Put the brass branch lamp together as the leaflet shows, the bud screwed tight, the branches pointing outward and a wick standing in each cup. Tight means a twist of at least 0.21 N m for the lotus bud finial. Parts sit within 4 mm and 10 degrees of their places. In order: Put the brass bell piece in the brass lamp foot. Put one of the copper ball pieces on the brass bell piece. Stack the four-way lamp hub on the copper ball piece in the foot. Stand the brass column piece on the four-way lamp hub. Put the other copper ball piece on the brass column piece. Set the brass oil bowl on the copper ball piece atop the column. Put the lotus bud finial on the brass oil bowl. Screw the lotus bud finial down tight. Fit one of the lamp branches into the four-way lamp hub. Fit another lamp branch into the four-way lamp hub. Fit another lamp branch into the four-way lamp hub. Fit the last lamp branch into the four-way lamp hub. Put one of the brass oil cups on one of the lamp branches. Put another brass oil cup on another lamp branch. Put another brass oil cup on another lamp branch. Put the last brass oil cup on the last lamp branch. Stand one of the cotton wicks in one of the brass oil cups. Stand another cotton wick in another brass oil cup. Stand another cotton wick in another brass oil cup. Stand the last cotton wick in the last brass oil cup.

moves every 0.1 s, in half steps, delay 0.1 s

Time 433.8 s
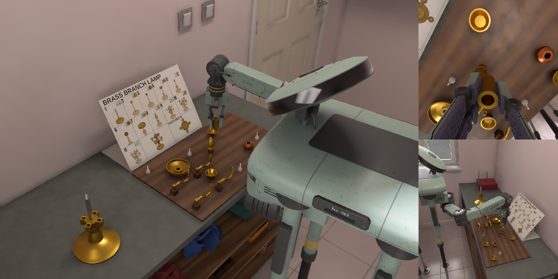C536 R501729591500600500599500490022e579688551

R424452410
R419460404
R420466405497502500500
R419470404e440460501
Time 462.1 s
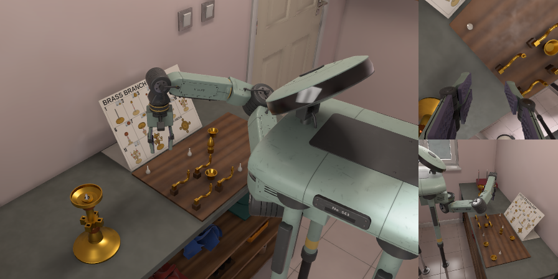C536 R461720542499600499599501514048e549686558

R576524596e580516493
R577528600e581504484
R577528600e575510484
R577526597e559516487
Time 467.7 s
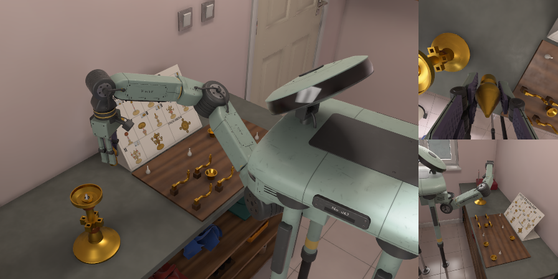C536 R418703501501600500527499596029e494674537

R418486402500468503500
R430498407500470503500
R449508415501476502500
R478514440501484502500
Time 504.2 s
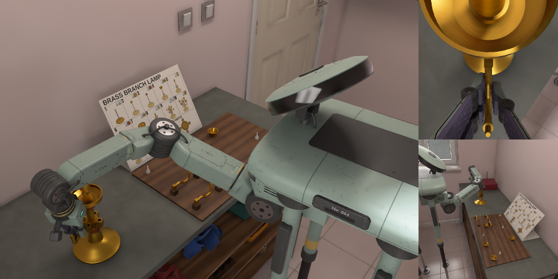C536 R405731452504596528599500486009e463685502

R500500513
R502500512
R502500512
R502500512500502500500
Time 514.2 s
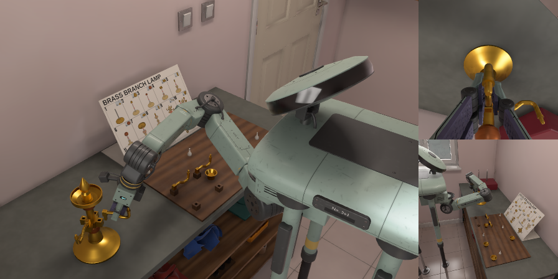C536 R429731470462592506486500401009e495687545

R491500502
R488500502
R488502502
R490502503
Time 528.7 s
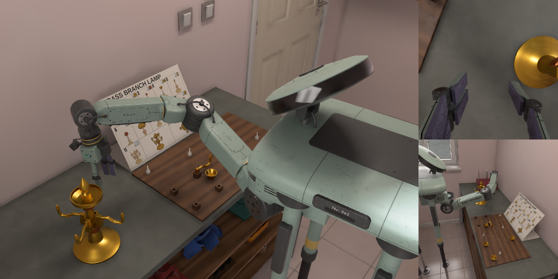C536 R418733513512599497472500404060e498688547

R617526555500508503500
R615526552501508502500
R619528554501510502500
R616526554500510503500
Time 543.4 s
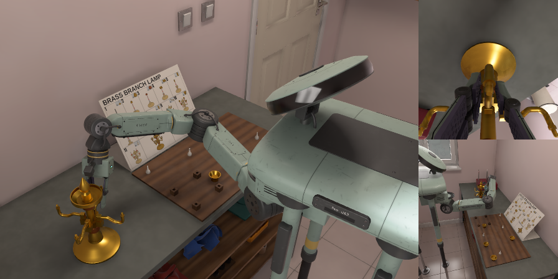C536 R410738488495593463599500486028e492705549

hold
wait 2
R502490512
R505478527
R506466542
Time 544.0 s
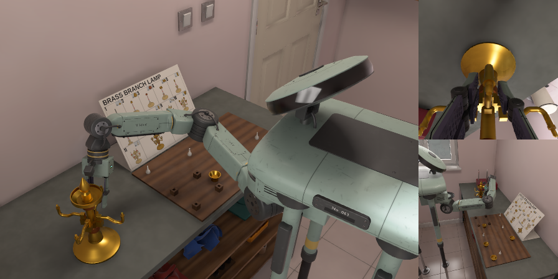C536 R411737490495593463599500486028e493704549

R508460550
R510458555
R514458557
R534466563504500499500
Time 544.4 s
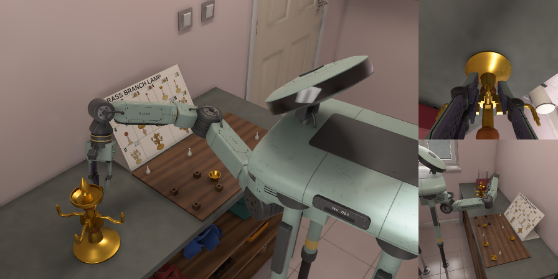C536 R412728501495593463599500486028e497700551

R559476570507500499532
R585494570509498498500
R604510567510498497500
R613522559513500497500e615490531
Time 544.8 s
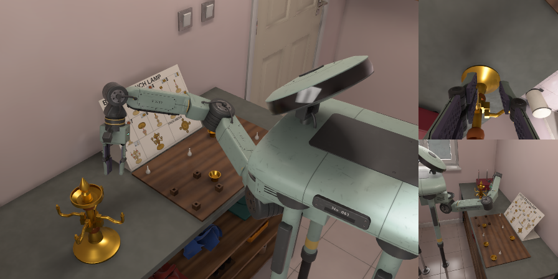C536 R427724516495595468599501487040e514699558

R613528551515500496500e625474521
R617532548515498496500e624484513
R614534548513498497500
R612534547513498497500e617504499
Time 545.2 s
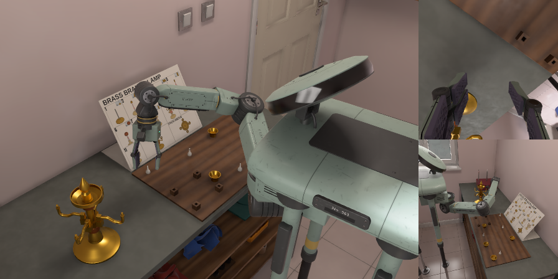C536 R452730528496598478599501487060e541697562

R612534547513498497500e622482483
R614534545513498497500e621492476
R614534545513498497500
R615538550515500496500
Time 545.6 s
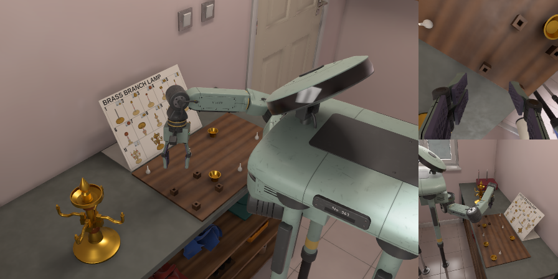C536 R476738538497599489599501488060e568698558

R610538546513500497500e612498450
R596542539510498497500e601492446
R584544534510498497500
R553540523
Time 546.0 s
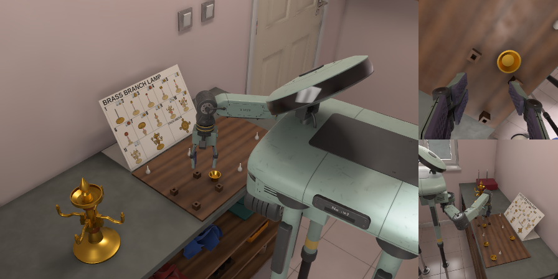C536 R499747548499600498599501489060e591700548

R526532512503500497500
R510518505
R503506500
hold
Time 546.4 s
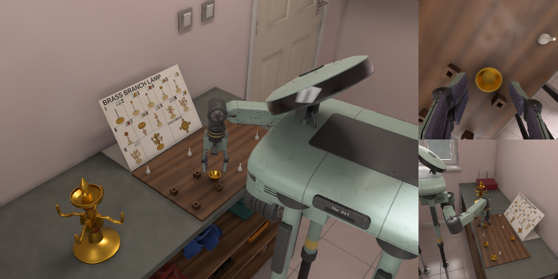C536 R504752551500600500599500489060e594702546

hold
R500516500
R502534499
R502538499
R500532500
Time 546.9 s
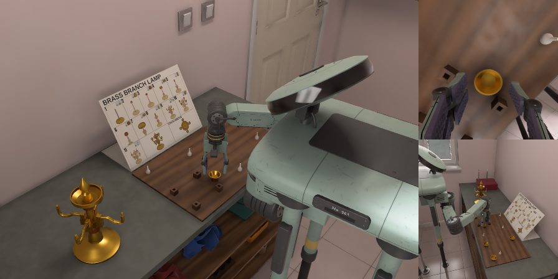C536 R505757550500600500599500489060e594705546

R500518500
hold
hold
R500500500500500500477
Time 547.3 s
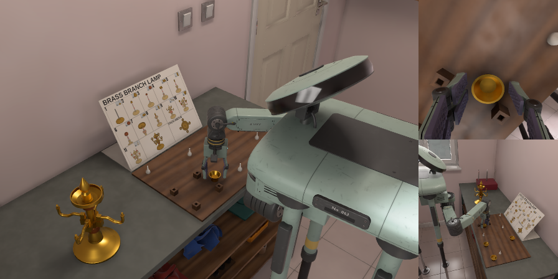C536 R505760551500600500599500489060e594706547

hold
hold
hold
hold
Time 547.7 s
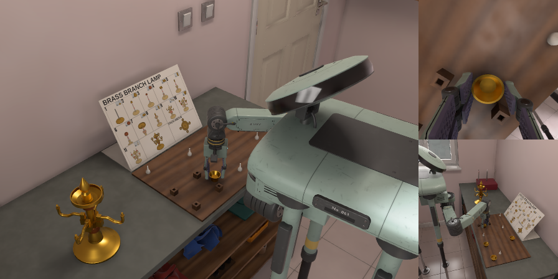C536 R504760551500600500599500489044e594706547

hold
hold
hold
R499486498
R498472494
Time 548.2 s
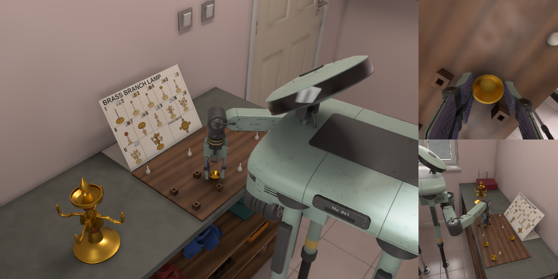C536 R504760551500600500599500489043e594706547

R488462479
R472456458
R457452434500502500500
R449452418
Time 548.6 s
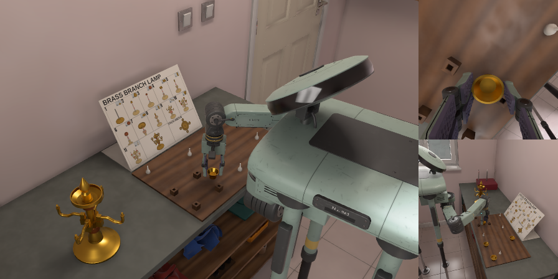C536 R500751544500600500599500489043e589699549

R441452406
R440454404
R437456401
R437458401e390460522
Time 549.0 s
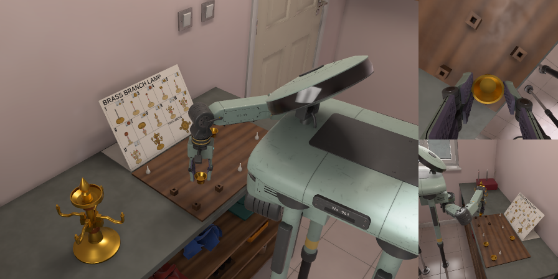C536 R488741523500600501599500488043e570686554

R436456399498502501500e379466518
R436456399e368480514
R436456399e360484505
R436458399e357484492
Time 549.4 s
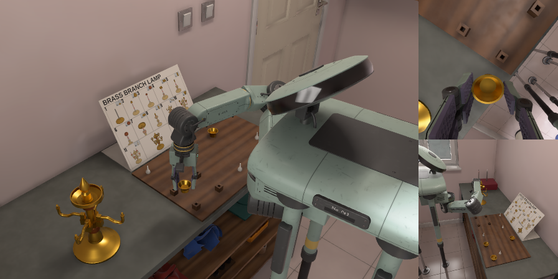C536 R475732501500600501599500488043e542680556

R436456399e355488481
R437456401e362490467
R437458401498502501500e366492456
R435458401e374486441
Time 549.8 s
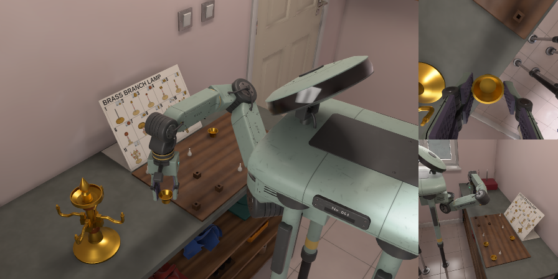C536 R462722480500600500599500487043e511677549

R427464407e379494434
R421470415e394494427
R406480425
R394490440
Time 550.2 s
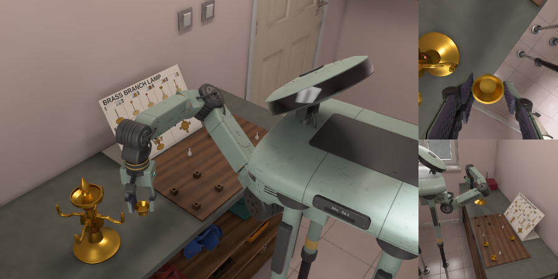C536 R445714459501600500599499487043e488675532

R386504460500502503500
R381514477
R389522492
R407526505
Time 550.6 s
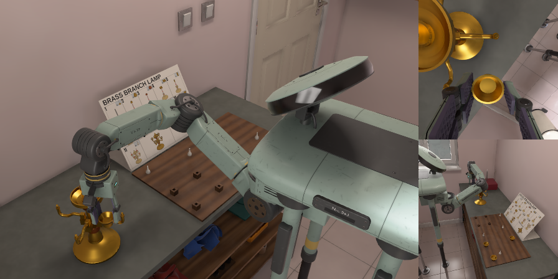C536 R421715451501600500599499486043e474677517

R431520511
R457514510
R478508508
hold
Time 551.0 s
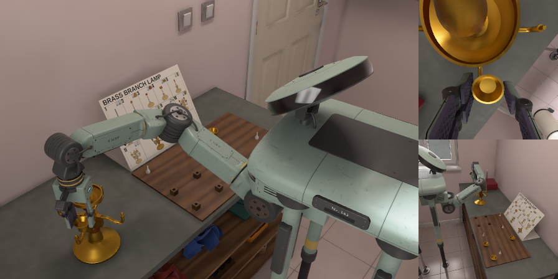C536 R408719452500600500599500486043e470680513

hold
hold
hold
hold
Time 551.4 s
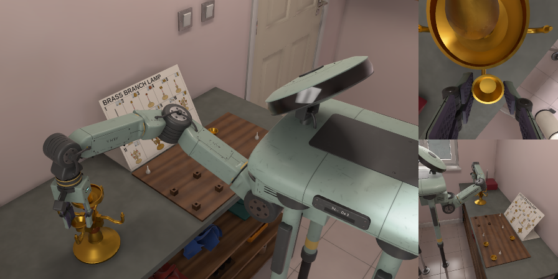C536 R408719452500600500599500486043e470680514

R499500498
R496500495502502499500
R494502492
R492502491503500500500
R494502490504498499500
